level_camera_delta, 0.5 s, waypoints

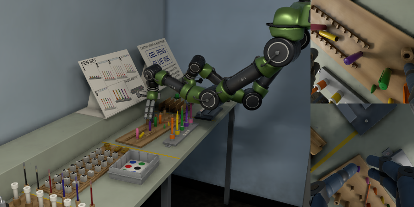R 185 593 1907, 2 100 -3, 50 -3 -87, 14, tips 0 -16 146, 12 15 147, -12 16 147. L -29 626 1740, -11 90 -43, 11 44 89, 126, tips 0 75 146, 12 -74 147, -12 -74 147. Base. Camera 1545, 0 30 95, 100 0 0

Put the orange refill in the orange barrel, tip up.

R500501500500500500501t500500500i500501500m500500500 L496501500t500500500i500500499m500500500 B500500500
